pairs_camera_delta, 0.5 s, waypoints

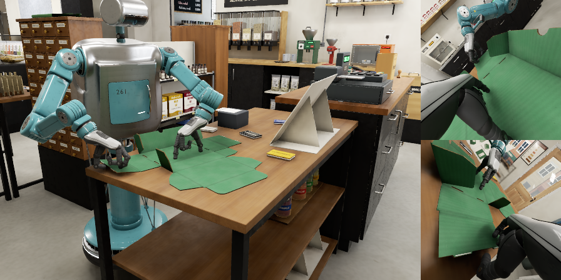R -320 99 1076, 5 98 19, 99 -4 -10, 26, tips 16 19 106, 16 75 108, 6 44 75. L -84 49 1225, -1 96 28, 75 -18 64, 73, tips 15 15 121, 16 -103 124, 6 -44 75. Base. Camera 425, 0 -95 -30

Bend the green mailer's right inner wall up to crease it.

R: position x=+23 y=-6 z=+15 rotation rx=+4.2 ry=-0.3 rz=-0.3 grip=+1 thumb thumb_x=+0 thumb_y=+0 thumb_z=+0 index index_x=+0 index_y=+0 index_z=+0 middle middle_x=+0 middle_y=+0 middle_z=-1 | L: position x=+1 y=+20 z=+9 rotation rx=+1.0 ry=+0.5 rz=-0.1 grip=-15 thumb thumb_x=-3 thumb_y=-8 thumb_z=+1 index index_x=+3 index_y=+12 index_z=+3 middle middle_x=+0 middle_y=+0 middle_z=+0 | base forward=+0 left=+0 turn_left=-0.1
